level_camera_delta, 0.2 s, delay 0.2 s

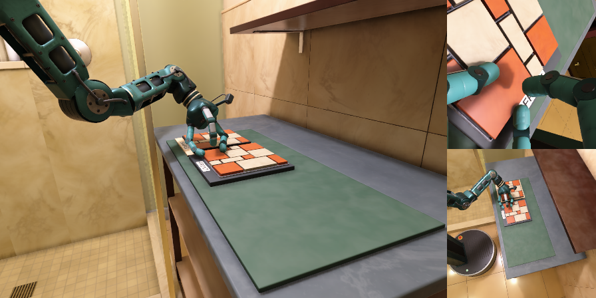R -38 216 686, 28 60 -75, -71 -40 -58, 35, tips 0 -33 152, 9 5 145, -29 17 153. Base. Camera 271, -1 31 95, 100 5 0

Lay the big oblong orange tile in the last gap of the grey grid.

R500500500500500500508t500498499i521512507m500500499 B500500500
